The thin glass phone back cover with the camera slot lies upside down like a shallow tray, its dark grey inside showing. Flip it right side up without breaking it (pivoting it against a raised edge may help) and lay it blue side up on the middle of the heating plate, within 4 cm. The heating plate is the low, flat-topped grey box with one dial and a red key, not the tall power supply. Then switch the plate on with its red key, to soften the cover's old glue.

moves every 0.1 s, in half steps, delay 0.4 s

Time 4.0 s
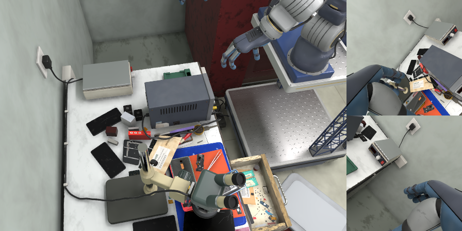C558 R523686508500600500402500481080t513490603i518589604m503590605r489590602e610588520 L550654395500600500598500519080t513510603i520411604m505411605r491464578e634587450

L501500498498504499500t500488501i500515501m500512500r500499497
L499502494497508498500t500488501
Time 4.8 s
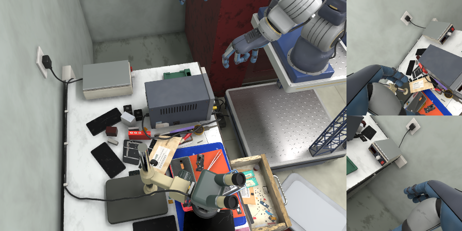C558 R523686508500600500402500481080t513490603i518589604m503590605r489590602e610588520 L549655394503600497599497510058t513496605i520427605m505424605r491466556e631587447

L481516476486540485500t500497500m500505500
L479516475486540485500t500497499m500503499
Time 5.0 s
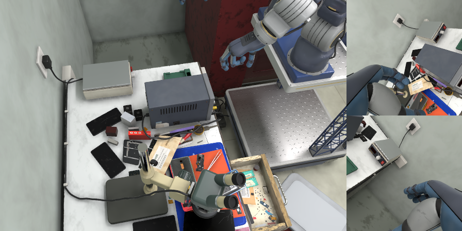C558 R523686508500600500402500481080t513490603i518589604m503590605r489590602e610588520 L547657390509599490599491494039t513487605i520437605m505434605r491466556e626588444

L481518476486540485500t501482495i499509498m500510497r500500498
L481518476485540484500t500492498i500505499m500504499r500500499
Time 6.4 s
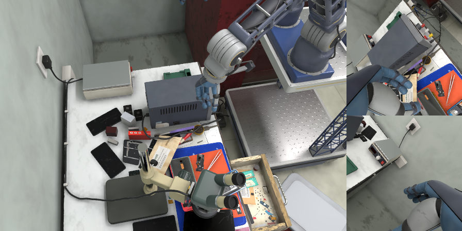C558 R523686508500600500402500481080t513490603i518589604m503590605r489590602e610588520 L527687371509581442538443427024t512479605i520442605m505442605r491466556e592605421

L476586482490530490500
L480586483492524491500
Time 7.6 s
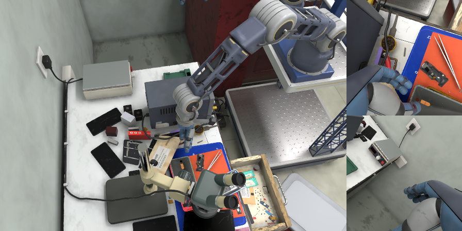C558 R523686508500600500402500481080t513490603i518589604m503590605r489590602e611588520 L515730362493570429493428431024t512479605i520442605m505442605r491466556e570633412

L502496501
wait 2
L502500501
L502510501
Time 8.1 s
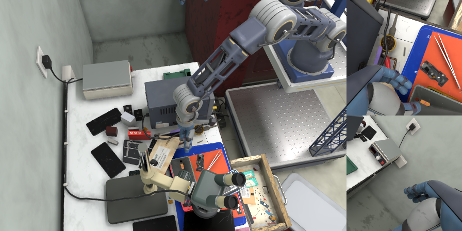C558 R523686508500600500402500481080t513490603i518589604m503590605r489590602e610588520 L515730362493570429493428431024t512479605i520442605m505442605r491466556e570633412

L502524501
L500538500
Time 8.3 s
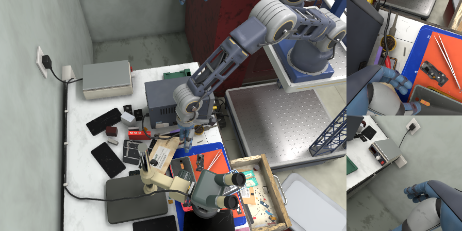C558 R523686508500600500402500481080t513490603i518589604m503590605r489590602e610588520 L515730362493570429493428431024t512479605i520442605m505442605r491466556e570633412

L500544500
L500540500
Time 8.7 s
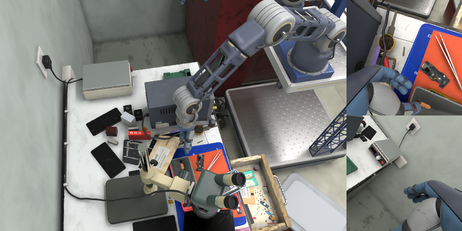C558 R523686508500600500402500481080t513490603i518589604m503590605r489590602e610588520 L514735362493570429493428431024t512479605i520442605m505442605r491466556e569636411

L498508486
L498504483
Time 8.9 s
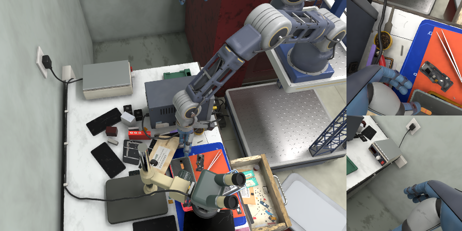C558 R523686508500600500402500481080t513490603i518589604m503590605r489590602e610588520 L514739362493570429493428431024t512479605i520442605m505442605r491466556e568639410

L496502482
L496500482
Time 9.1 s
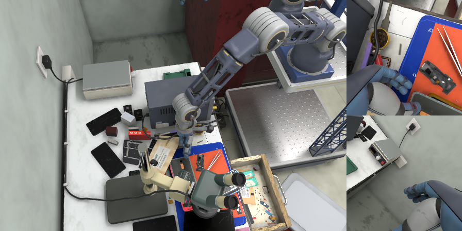C558 R523686508500600500402500481080t513490603i518589604m503590605r489590602e610588520 L514742361493570429493428431024t512479605i520442605m505443605r491466556e567641410

L496500485m500498501
Lm500497501
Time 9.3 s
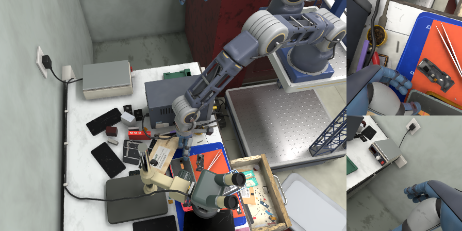C558 R523686508500600500402500481080t513490603i518589604m503590605r489590602e611588520 L513742360492570429493428431023t512479605i520442605m505444605r491466556e567642409

hold
hold
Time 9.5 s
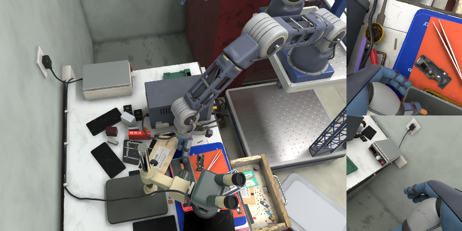C558 R523686508500600500402500481080t513490603i518589604m503590605r489590602e610588520 L513742358492570429493428430023t512479605i520442605m505444605r491466556e567644408

L503498500t501493500i500505500m500503501
L503496500m500504501
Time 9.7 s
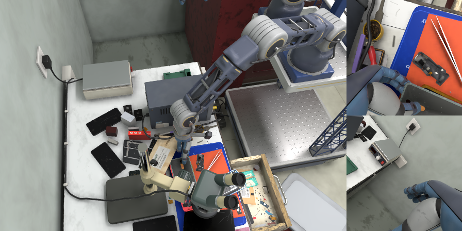C558 R523686508500600500402500481080t513490603i518589604m503590605r489590602e610588520 L512742357492570429493429430023t512479605i520442605m505444605r491466556e567644407

L502496501t500493499i500505500m500505500
L500496503t500494500i500505500m500506500
L501496506t500495500i500505500m500506500
L501496506t500495500i500506500m500505500
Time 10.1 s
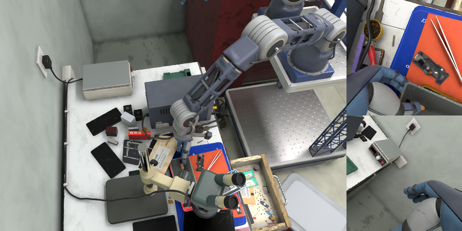C558 R523686508500600500402500481080t513490603i518589604m503590605r489590602e610588520 L512742357492570429493429430016t513475605i520446605m505446606r491466556e567644407

Lt500494500i500506500m500506500
L500498503t500498499i499502499m500502499
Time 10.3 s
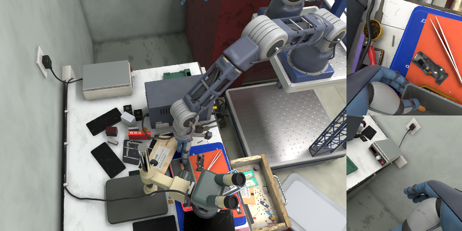C558 R523686508500600500402500481080t513490603i518589604m503590605r489590602e610588520 L512742357493570429493428431010t513471605i520448605m505449605r491466556e567644407

Lt501493497i499502499m500503498r500500499
Lt501487495i498504498m499505497r500500497
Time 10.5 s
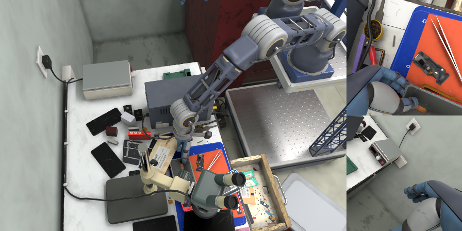C558 R523686508500600500402500481080t513490603i518589604m503590605r489590602e611588520 L512742358493570429493428431005t513469605i520451606m505453606r491466556e567644408

L502496501t502484494i499506498m499506497
Lt502486495m499506497
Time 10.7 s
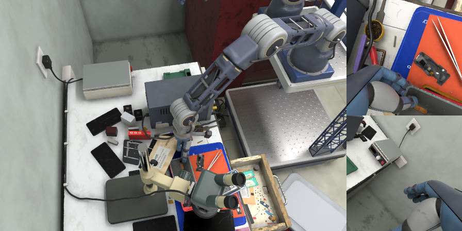C558 R523686508500600500402500481080t513490603i518589604m503590605r489590602e611588520 L512742358493570429493428431003t513469606i521453606m505454606r491466556e567644408

L502494501i499507497m500507496r500500498
L502492501r500500498
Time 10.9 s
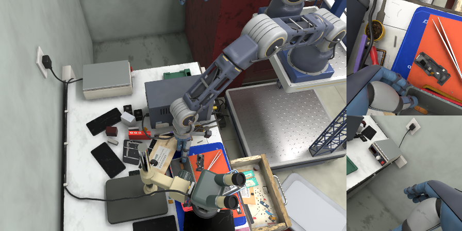C558 R523686508500600500402500481080t513490603i518589604m503590605r489590602e611588520 L512742358493570429493428431002t513468605i520452605m505454605r491466555e567644408

L502486501r500500498
L503480500i499504499r500500498
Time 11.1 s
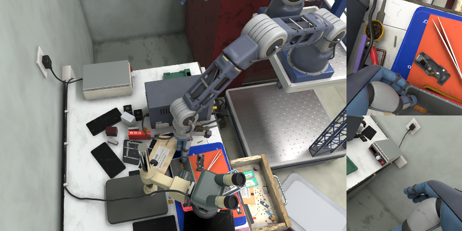C558 R523686508500600500402500481080t513490603i518589604m503590605r489590602e611588520 L512742358493570429493428431000t513466604i520453605m505454605r491466553e567643408

L504468495
L503458492r500499498
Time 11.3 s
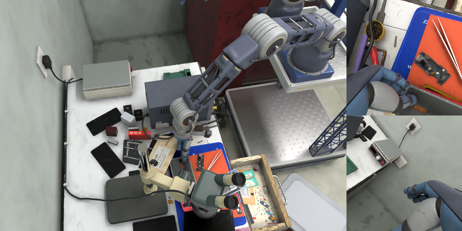C558 R523686508500600500402500481080t513490603i518589604m503590605r489590602e610588520 L512741358493570429493428431000t513466604i520454604m505454605r491466551e567643408

L504450488e508478506
L505446484t501488495i499506498r500499498
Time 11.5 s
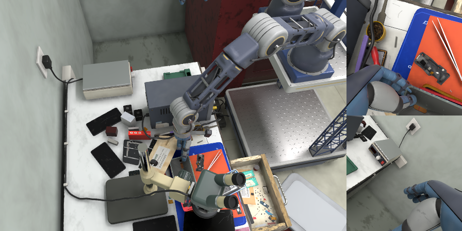C558 R523686508500600500402500481080t513490603i518589604m503590605r489590602e610588520 L512740358493570429493428431000t513466604i520454604m505454605r491466551e567642408

L506442482
L508440483
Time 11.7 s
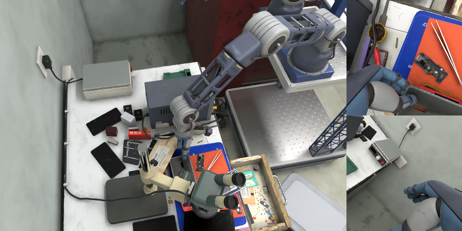C558 R523686508500600500402500481080t513490603i518589604m503590605r489590602e610588520 L512736357492570429493428431000t513465604i520454605m505455605r491466550e569640408

L504440491
L499442504
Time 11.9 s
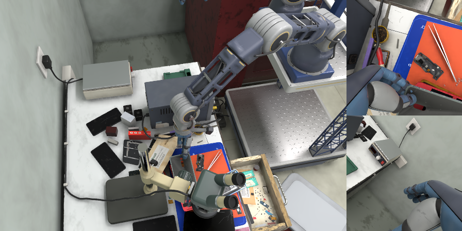C558 R523686508500600500402500481080t513490603i518589604m503590605r489590602e610588520 L513731356492570429493428431000t513465604i520454605m505455604r491465549e570637409

L495444524
L491446538i499504498m499504499r500499499
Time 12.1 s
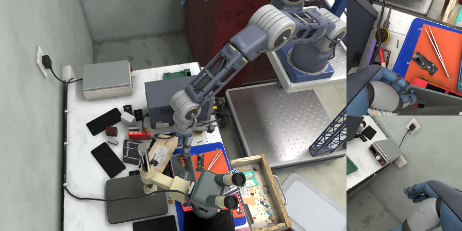C558 R523686508500600500402500481080t513490603i518589604m503590605r489590602e610588520 L513725354493570429493428431000t513465604i520455605m505456604r491465548e571634408

L492452541
L493458537
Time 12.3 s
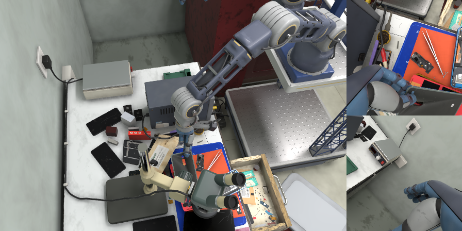C558 R523686508500600500402500481080t513490603i518589604m503590605r489590602e610588520 L513719353492570429493428431000t513465604i520455605m505456604r491465547e573632409

L495470531
L497480520
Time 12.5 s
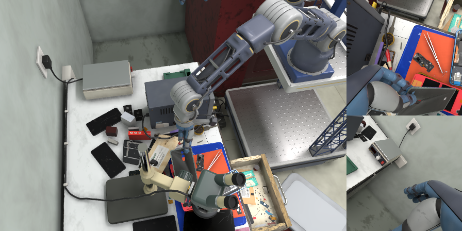C558 R523686508500600500402500481080t513490603i518589604m503590605r489590602e610588520 L512713356492570429493428431000t513465604i520455605m505456604r491465547e574628412

L500488510
hold
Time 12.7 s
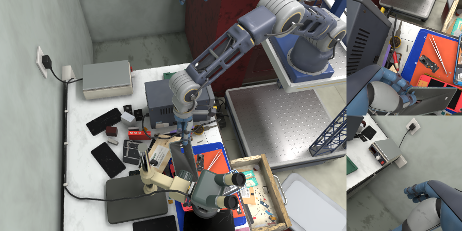C558 R523686508500600500402500481080t513490603i518589604m503590605r489590602e610588520 L511707361492570429493428431000t513465604i520455604m504456604r491464547e574625415

hold
hold
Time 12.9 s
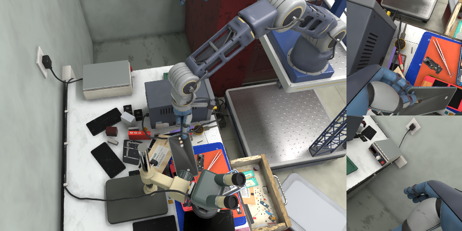C558 R523686508500600500402500481080t513490603i518589604m503590605r489590602e610588520 L511706363492570429493428431000t513465604i520455604m504456604r491464547e575624416

R503498502 L498490503499496504500
R504498505 L495478506500492513500
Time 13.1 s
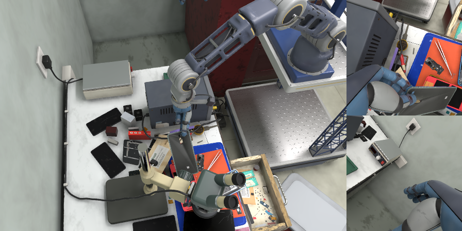C558 R523686508500600500402500481080t513490603i518589604m503590605r489590602e610588520 L511705364492570429493428431000t513465604i520455604m504456604r491464547e575623416

R504498508 L493460512502488521500t500488495
R504496511 L491446516504484528500
R505496514 L486434519504482535500
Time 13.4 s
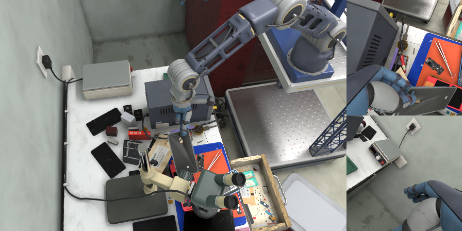C558 R523686508500600500402500481080t513490603i518589604m503590605r489590602e611588520 L511705364493570429493428431000t513465604i520455604m504456604r491464547e575623417

R505496516 L485428521504480538500
R506496519 L482428524506478539500
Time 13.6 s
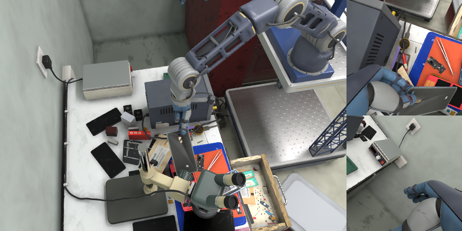C558 R523686509500600500402500481080t513490603i518589604m503590605r489590602e611588520 L509701365490569429503429430000t513465604i520455604m504456604r491464547e577620417

R507494520 L480434530507478540500
R509494522 L478440536509478539500
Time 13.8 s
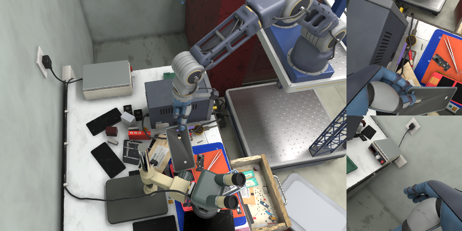C558 R523686510500600500402500481080t513490603i518589604m503590605r489590602e611587520 L508696367488570429512430429000t513465604i520455604m504456604r491464547e581615419

R508494523 L476446542513478537500
R506494522 L470452550515478536500
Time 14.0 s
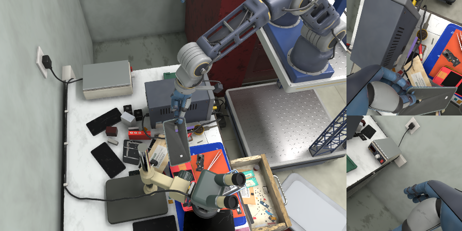C558 R524685512500600500402500481080t513490603i518589604m503590605r489590602e612587520 L506688369483569429527434430000t513465604i520455604m504456604r491464547e586610421

R506494522 L471454553515478536500
R507496520 L471456556515478536500
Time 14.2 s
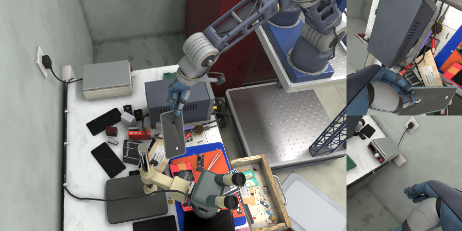C558 R524685514500600500402500481080t513490603i518589604m503590605r489590602e613587521 L503680374478568430546444431000t513465604i520455604m504456604r491464547e590606423

R506496519 L471458556515478536500
R505496516 L468466556515478536500
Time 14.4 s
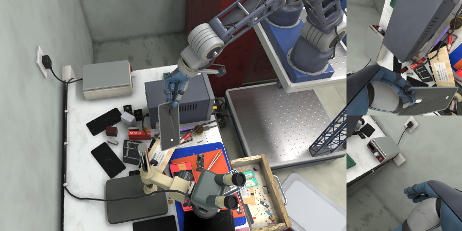C558 R525684516500600500402500481080t513490603i518589604m503590605r489590602e614587521 L501677377476569432555452432000t513465604i520455604m504456604r491464547e593603425

R506496512 L467476555518478536500
R504498508 L465488554521480535500
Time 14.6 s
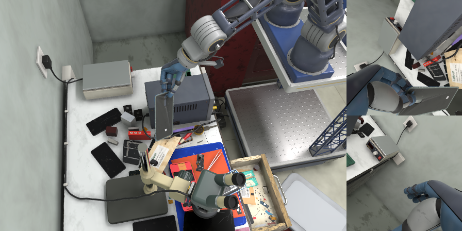C558 R525684518500600500402500481080t513490603i518589604m503590605r489590602e614587521 L497672383472569434566464434000t513465604i520455604m504456604r491464547e596601428

L462500551521480535500
L461506553521480535500
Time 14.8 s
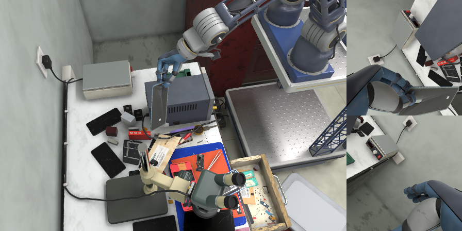C558 R526684520500600500402500481080t513490603i518589604m503590605r489590602e615587521 L494668389469570435576477439000t513465604i520455604m504456604r491464547e598599430

R503498502 L459508555521480535500
L462508554521482535500
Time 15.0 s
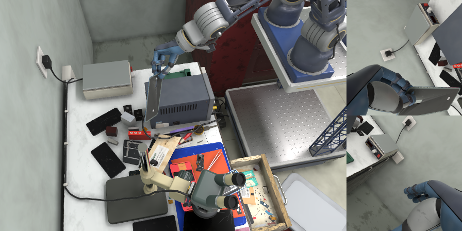C558 R526683521500600500402500481080t513490603i518589604m503590605r489590602e615587521 L489666397463570439584496445000t513465604i520455604m504456604r491464547e598599431

L462510554522482534500
L462512554522482534500e465532474
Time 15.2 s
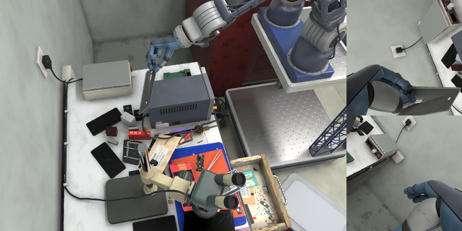C558 R526684521500600500402500481080t513490603i518589604m503590605r489590602e615587521 L484667402459570441587511452000t513465604i520455604m504456604r491464547e597600429

L464518558523482537500t499488495
L468526556523482537500
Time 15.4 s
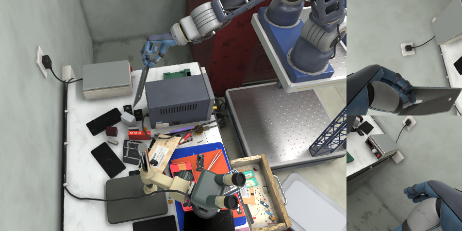C558 R526683522500600500402500481080t513490603i518589604m503590605r489590602e615587521 L480668408454569444588525460000t512465604i520455604m504456605r491464547e595602427

L467528561523484537500
L467532561521486538500
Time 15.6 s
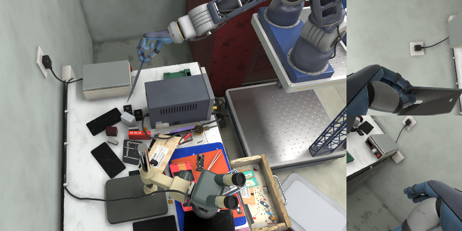C558 R526683522500600500402500481080t513490603i518589604m503590605r489590602e615587521 L477669413451568446587536466000t512465604i520455604m504456605r491464547e592605424

L467534561521486538500
L467540565520486537500e424578508
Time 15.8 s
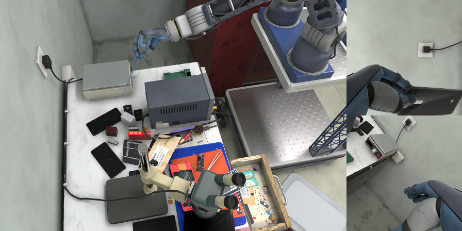C558 R526683522500600500402500481080t513490603i518589604m503590605r489590602e615587521 L472672420444566449582553478000t512465604i520455604m504456605r491464547e586609422

L463544570520486537500e420590518
L460552575521488538500
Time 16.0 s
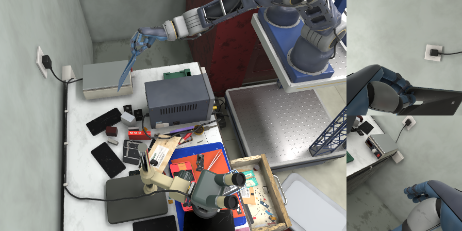C558 R526683522500600500402500481080t513490603i518589604m503590605r489590602e615587521 L468675427438562451575565488000t512465604i520455604m504456605r491464547e580615422

L458560576520490540500
L462566571514490538500
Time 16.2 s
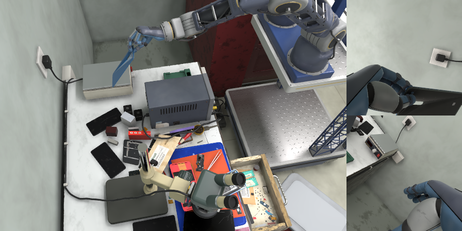C558 R526683522500600500402500481080t513490603i518589604m503590605r489590602e615587521 L465679434433557453566575497000t512465604i520455604m504456605r491464547e572623423

L469566559509492534500
L477564541503496530500
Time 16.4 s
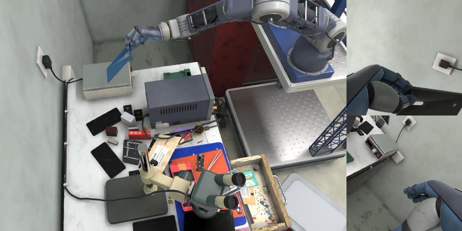C558 R526683522500600500402500481080t513490603i518589604m503590605r489590602e615587521 L461683440429553454558581504000t512465604i520455604m504456605r491464547e563633426

L488560523498498523500
L497550510495500516500
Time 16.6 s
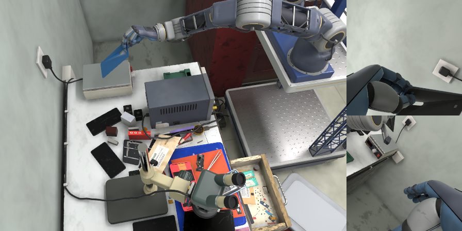C558 R526683522500600500402500481080t513490603i518589604m503590605r489590602e615587521 L456692450423544455543589514000t512465604i520455604m504456605r491464547e555645432

L503540502496500509500
R501498498 L507530500e496534499
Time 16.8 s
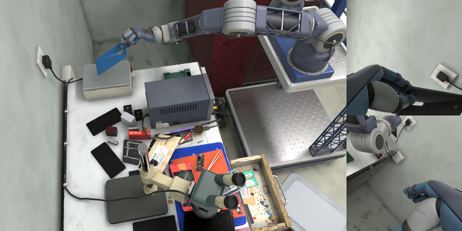C558 R526683522500600500402500481080t513490603i518589604m503590605r489590602e615587521 L453697454420538454535592517000t512465604i520455604m504456605r491464547e551656438

L510524503500500500500e497524498
L512522501501500498500
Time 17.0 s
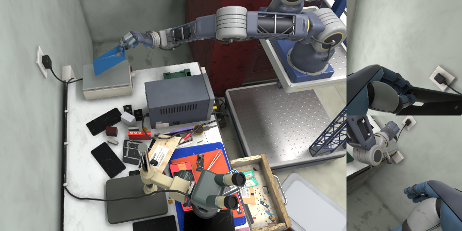C558 R526683522500600500402500481080t513490603i518589604m503590605r489590602e615587521 L452704456417531453526595515000t512465604i520455604m504456605r491464547e549664441

L513520502502500497500
L514522501504500495500
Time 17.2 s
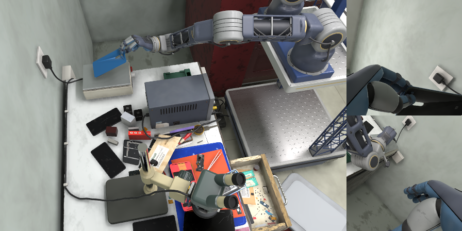C558 R526683522500600500402500481080t513490603i518589604m503590605r489590602e615587521 L452708456417529453525596514000t512465604i520455604m504456605r491464547e548667442

L512524501505500494500
L512524501507500488500
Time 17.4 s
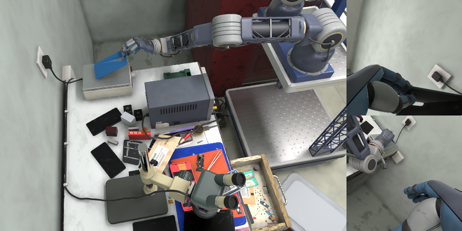C558 R526683522500600500402500481080t513490603i518589604m503590605r489590602e615587521 L453710456417529453525596515000t512465604i520455604m504456605r491464547e548669442

L513526502509500484500
L513524500510500483500
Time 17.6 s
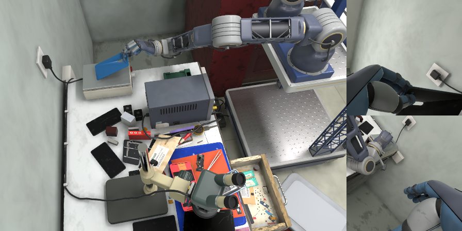C558 R526683522500600500402500481080t513490603i518589604m503590605r489590602e615587521 L454712456417531453527595516000t512465604i520455604m504456605r491464547e548669441

L512524501510500483500
L509516502508500486500
